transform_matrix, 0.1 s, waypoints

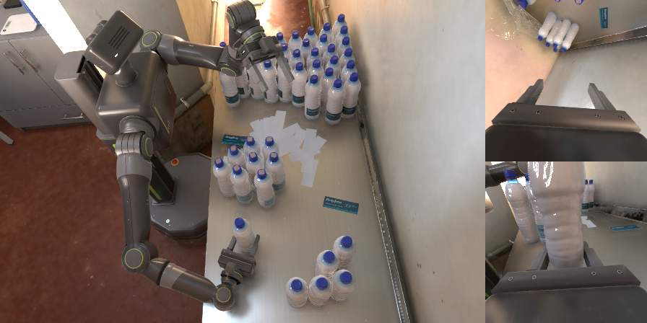R 435 -488 70, 34 93 -12, 94 -34 0, 59. L 569 -195 470, 40 -77 -50, 71 61 -35, 90. Camera 572 -850 1151, -12 51 -85, 99 0 -14
right matrix: 0.040 0.941 0.336 0.435 0.112 -0.338 0.934 -0.488 0.993 0.000 -0.119 0.070; gripper: 0.059
left matrix: -0.574 0.713 0.403 0.569 0.216 0.606 -0.766 -0.195 -0.790 -0.352 -0.502 0.470; gripper: 0.090

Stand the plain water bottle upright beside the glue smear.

right matrix: 0.046 0.945 0.323 0.435 0.114 -0.327 0.938 -0.486 0.992 -0.007 -0.123 0.058; gripper: 0.048
left matrix: -0.580 0.711 0.399 0.568 0.214 0.605 -0.767 -0.196 -0.786 -0.359 -0.503 0.471
